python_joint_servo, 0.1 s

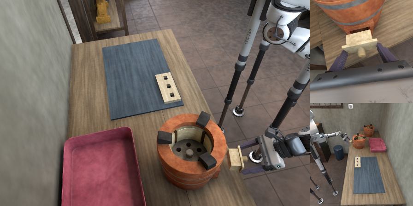R joints -98 73 92 110 73 55 46, 701 183 76, 52 -56 -64, -73 -68 1, 83. Torso joints 594. Base. Camera 1158 250 834, -43 -49 -76, -71 70 -5
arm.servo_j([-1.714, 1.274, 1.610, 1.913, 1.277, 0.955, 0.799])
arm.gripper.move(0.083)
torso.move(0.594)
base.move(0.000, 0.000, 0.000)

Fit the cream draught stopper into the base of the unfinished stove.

arm.servo_j([-1.692, 1.238, 1.657, 1.889, 1.320, 0.916, 0.812])
arm.gripper.move(0.073)
